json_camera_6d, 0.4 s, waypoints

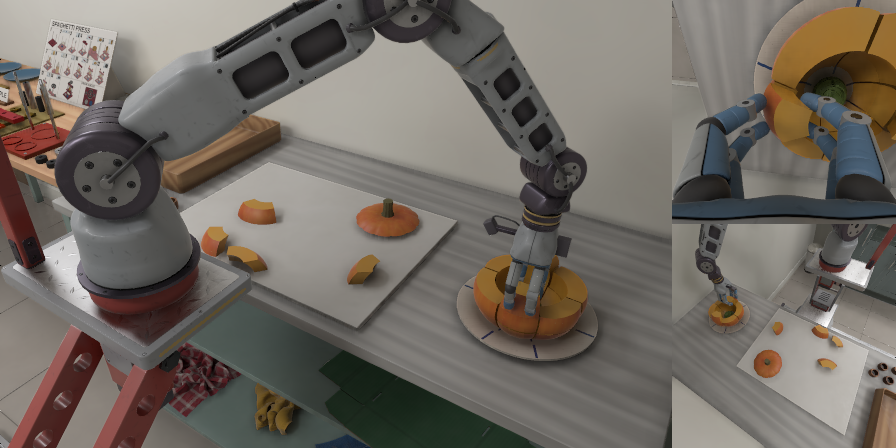R 335 131 1000, -2 88 48, 48 -41 77, 36, tips 19 -26 146, 18 26 146, -18 26 146, -18 -26 146. Base. Camera 751, -2 -84 -54
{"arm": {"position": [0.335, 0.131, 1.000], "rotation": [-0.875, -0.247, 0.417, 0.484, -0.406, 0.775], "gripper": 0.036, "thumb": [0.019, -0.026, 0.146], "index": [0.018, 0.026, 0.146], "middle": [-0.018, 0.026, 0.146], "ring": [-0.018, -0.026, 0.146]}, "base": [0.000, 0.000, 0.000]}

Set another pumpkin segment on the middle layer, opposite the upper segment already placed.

{"arm": {"position": [0.335, 0.131, 1.000], "rotation": [-0.875, -0.247, 0.417, 0.484, -0.406, 0.775], "gripper": 0.052, "thumb": [0.019, -0.034, 0.147], "index": [0.018, 0.034, 0.146], "middle": [-0.018, 0.034, 0.146], "ring": [-0.018, -0.034, 0.146]}, "base": [0.000, 0.000, 0.000]}
